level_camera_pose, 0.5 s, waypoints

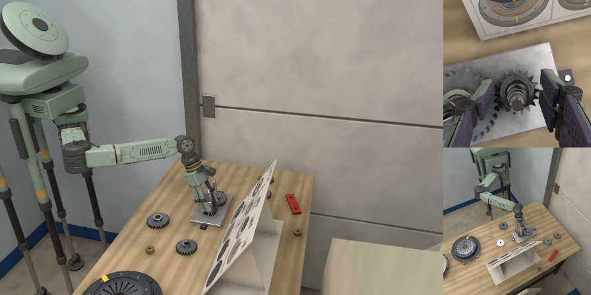R -60 864 1148, 35 92 -20, -50 1 -87, 52. Base. Camera 925, -1 48 88, 100 2 0
R485716537535592480450501413052 B500500500

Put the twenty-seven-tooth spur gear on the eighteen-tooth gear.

R482694536534592480449500414052
